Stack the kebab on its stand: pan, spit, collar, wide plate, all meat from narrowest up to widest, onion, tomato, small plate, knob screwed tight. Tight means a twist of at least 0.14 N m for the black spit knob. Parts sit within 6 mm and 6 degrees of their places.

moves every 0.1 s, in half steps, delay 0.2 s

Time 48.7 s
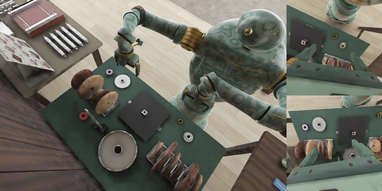C565 R483671367500600500584500446110e495640434 L570684323499600500585501447110e626618280

hold
B501497498
B502489494
R499500502 B503478488
R495502504 L495500504 B505468483
B507459479
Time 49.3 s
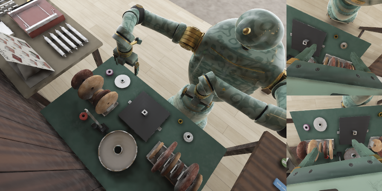C565 R480671370499600501584501445110e493640436 L566684325499600500584501446110e623618281

B507453475
B507450473
B508448472
B508449473
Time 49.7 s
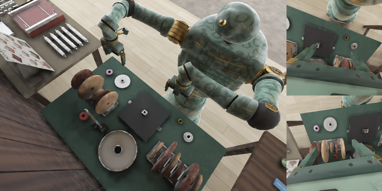C565 R462671388500600501580501440110e481640451 L545685337499600500580501440110e601618288

B507453475
B506461479
B505470484
B503480489
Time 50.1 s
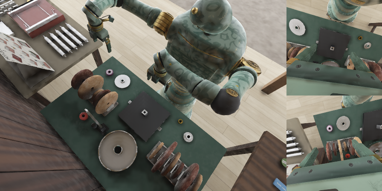C565 R442672410500600500575500434110e467640472 L521685353500600500575500434110e573618300

B502491495
hold
hold
hold
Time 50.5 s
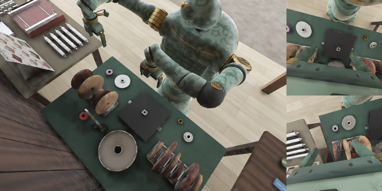C565 R437671418500600500573500432110e461640481 L514684359499600500574500432110e561618306

hold
hold
hold
E501499
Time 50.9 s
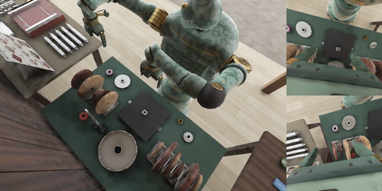C565 R437671418500600500573500432110e461640481 L514684359499600500574500432110e561618306

E516492
E544479
E575465
E593456
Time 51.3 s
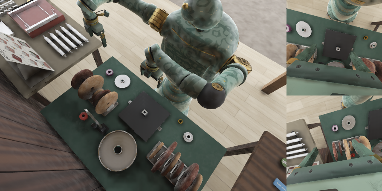C565 R437671417500600500573500432110e461640481 L514684358499600500574500432110e561618306

E591458
E567469
hold
hold
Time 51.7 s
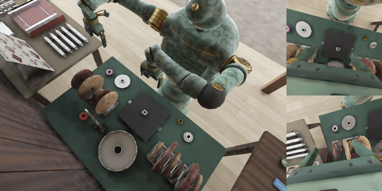C565 R437671417500600500573500432110e461640481 L514684358499600500574500432110e561618306

hold
hold
hold
hold
R504500499500496500460 L499500499500504500470
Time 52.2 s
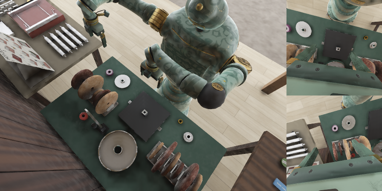C565 R437671417500600500573500432110e461640481 L514684358499600500574500432110e561618306

R516508488500480500460 L493504490497522506500
R528516477501462501460 L485510481495544513500
R530522470505448506480 L477518469492566515500
R527526467509436510500 L471520459487580518500
R521526464512430516500 L467520452479586519500
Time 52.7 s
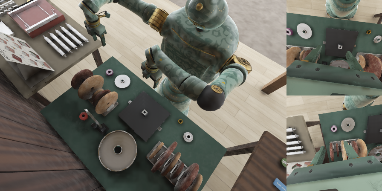C565 R440673415499600501582501443059e461639480 L512686356495600498561502421080e562621303

R514524462512430519500 L467520449477588519500e514568468
R506522459515430522500 L470518446471586516500e515566472
R498518456515430525500 L470516444464584514500e518562475
R492514450514432527500 L473514444460580513500
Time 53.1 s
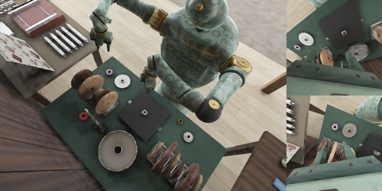C565 R444679407486599506599514491051e458636474 L505690346479598493503493400080e564635296

R490508444514432530500 L476512441457580510500
R490502436514434533500 L477508440453578505500
R490496430514434533500 L478508438448576502500
R492492423516436535500 L481506438445574499500
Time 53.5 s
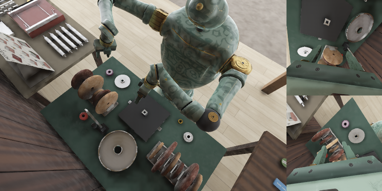C565 R443682396463593505585531543051e454633465 L499693334464592483447465423080e569647291

R495488418515436537500 L483504437444572495500
R501484412513436540500 L486502437441570492500
R507480410513436540500 L488502440438566489500
R512474404512436543500 L487500441435566486500
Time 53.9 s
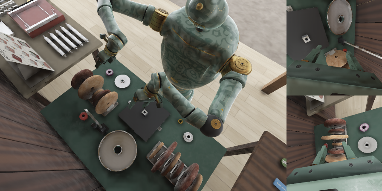C565 R441681380441580492544540581051e450632452 L495695320452583471418446482080e574654288

R517472400512440543500 L488498443434562485500
R525468398512442546500 L491496443434560482500
R534464401509444549500 L491500446436556480500
R539460404506444548500e505502446 L478522441447544484500
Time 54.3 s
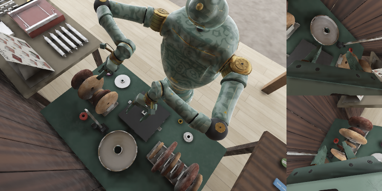C565 R444676359428562468490536593051e448634438 L492695307444572459419463546080e580656285

R542460407506448548500e506496451 L464552440462528489500
R531464409507458543500e508494452 L454574439480514494500
R515470413504466534500e509494459 L450586443
R495476418502474526500e507496469 L450590446
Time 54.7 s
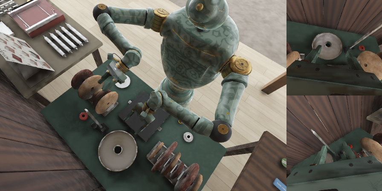C565 R452669338428539442444516581051e449634426 L488701294438562452437498578080e582657284

R477482428499482517500e507500475 L450586448
R467488443498492510500e505496482 L458570457
R465494459 L470552470
R478496479 L486526485
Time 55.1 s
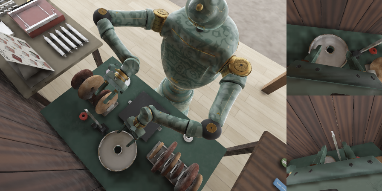C565 R452664319434527430427500568051e451633418 L476720281438562452439501579080e577666288

R490496495
hold
hold
hold
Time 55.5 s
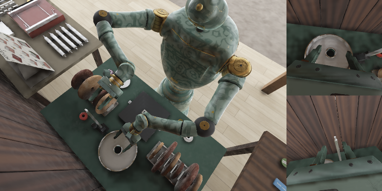C565 R447664313435526429426499567051e452633415 L473727277438562452439501579080e573670291

hold
R500498503 L500498503
hold
R500498503 L500498503
hold
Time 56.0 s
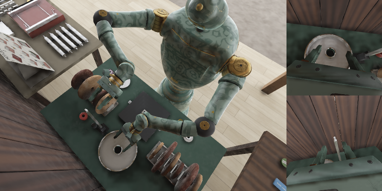C565 R447664314435526429426500568051e452633415 L473727277438562452439500579080e573670291

hold
hold
R500506500e494522503 L500506500
R500522497501500499500e486566502 L500522500e504538496
R499540499e480604499 L501540501e509570492
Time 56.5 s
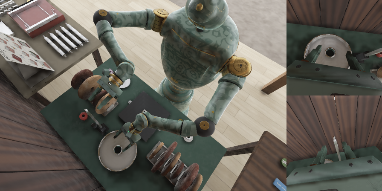C565 R447663314435526429426500568051e452633416 L472727277438562452439500579080e573670291

R499550499e480616499 L500550500501500499500e507580490
R499546499e485614498 L499546499e506576492
R501536501499498501500e487606495 L501536501e507572490
R503518503e492588497 L501520501499500501500e509558492
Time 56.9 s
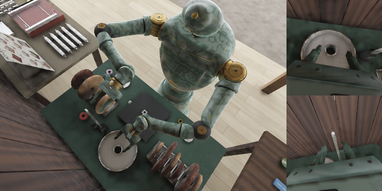C565 R447673313435527429426500568051e448652415 L472736277438563452439500579080e574682290

R503502503e500558497 L500502500e507532499
R503494503
hold
hold
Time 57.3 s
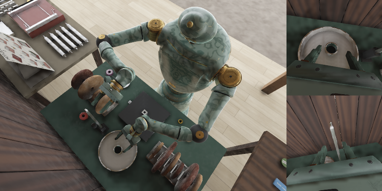C565 R447676314435526429426500567051e446670414 L472740277438562452439500579080e576694289

hold
R485506489497500500500 L492520488500500503500
R471512478497502500500 L483538478
R463516466 L480546475
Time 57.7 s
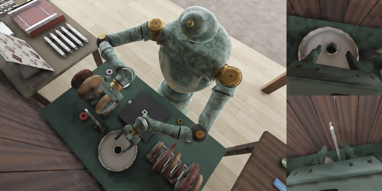C565 R446676314435526429426500567051e447671414 L472740277438562452439500579080e576694289

R463516460 L483544478
R467512465 L486538485
R476508474 L489532491
R486502485 L493518495
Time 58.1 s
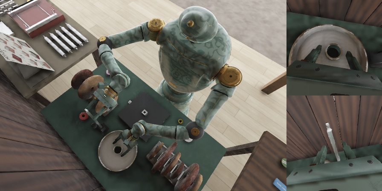C565 R438680306434526429427500568051e448671412 L468750272437561452439500579080e572696293

R496500496 L499506499
hold
hold
R501500501500500500460 L501502501501500501460
R501498501500500500460
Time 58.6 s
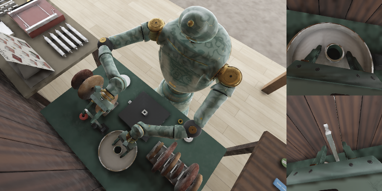C565 R436681303434525429427500568051e448672410 L467753270437561452439500579080e569697295

R500498500500500500460
R500498500500500500482 L501502501501500499500
hold
hold
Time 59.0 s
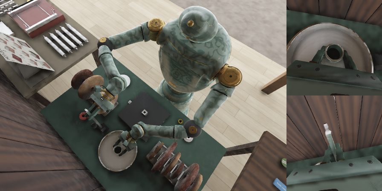C565 R436681303434526429427500568012e448672410 L467753271437561452439500579055e570697295

hold
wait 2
R503480500 L503478503
R503462500 L507456510
R501448501 L516436529
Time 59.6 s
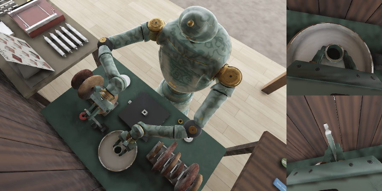C565 R436681303434526429427500568012e448672410 L467753271437561452439500579055e570697295

R503446503 L530432554
R503448503 L537436569
R503446503 L538444574
R503436503 L533452565
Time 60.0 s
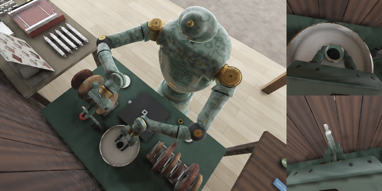C565 R436671303434526429427500568012e448667409 L471741279438562452439500579055e574695291

R504424502 L529460552
R503420500e502456496 L517476530
R501420501 L505488512
R503430503497498500500
